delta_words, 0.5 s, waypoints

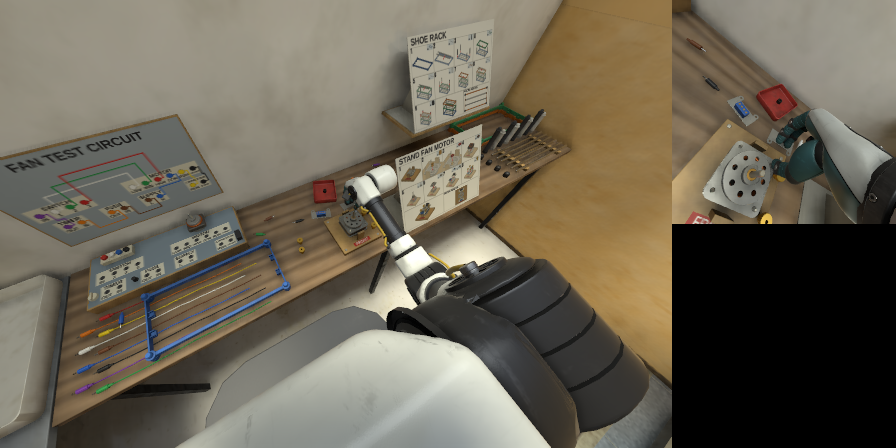R 62 643 547, 0 100 -1, -50 1 87, 24, tips 15 27 124, 24 66 126, 6 67 125, -10 40 66, -21 40 59. Base. Head -29 55. Camera 1553, 0 82 57, 100 0 0

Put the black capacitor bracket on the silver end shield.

R left 5 down 59 away 93 cw 1 open 1t500500500i500500500m500500500r500500500l500500500 B500500500
